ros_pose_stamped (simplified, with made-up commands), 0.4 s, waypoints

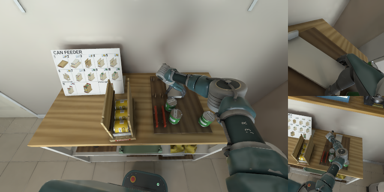R 652 -122 855, 0 0 -100, 17 -98 0, 91, tips 16 -9 124, 21 97 126, 4 97 125, -13 97 122, -28 93 108. Base. Head 9 52. Camera 130 10 1449, 61 10 -79, 16 -99 0
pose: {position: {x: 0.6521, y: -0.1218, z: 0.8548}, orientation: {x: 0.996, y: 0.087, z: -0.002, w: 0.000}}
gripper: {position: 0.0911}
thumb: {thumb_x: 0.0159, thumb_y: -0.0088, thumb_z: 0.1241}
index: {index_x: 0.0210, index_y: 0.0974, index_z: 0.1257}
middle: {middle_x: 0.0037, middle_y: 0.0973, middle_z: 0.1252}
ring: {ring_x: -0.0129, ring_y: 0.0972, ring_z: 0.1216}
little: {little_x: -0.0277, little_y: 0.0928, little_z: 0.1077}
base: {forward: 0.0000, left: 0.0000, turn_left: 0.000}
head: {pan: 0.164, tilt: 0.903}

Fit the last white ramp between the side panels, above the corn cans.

pose: {position: {x: 0.6528, y: -0.1189, z: 0.9077}, orientation: {x: 0.994, y: 0.112, z: 0.002, w: -0.001}}
gripper: {position: 0.0762}
thumb: {thumb_x: 0.0149, thumb_y: 0.0172, thumb_z: 0.1271}
index: {index_x: 0.0210, index_y: 0.0847, index_z: 0.1271}
middle: {middle_x: 0.0038, middle_y: 0.0876, middle_z: 0.1252}
ring: {ring_x: -0.0128, ring_y: 0.0929, ring_z: 0.1223}
base: {forward: -0.0001, left: -0.0002, turn_left: 0.000}
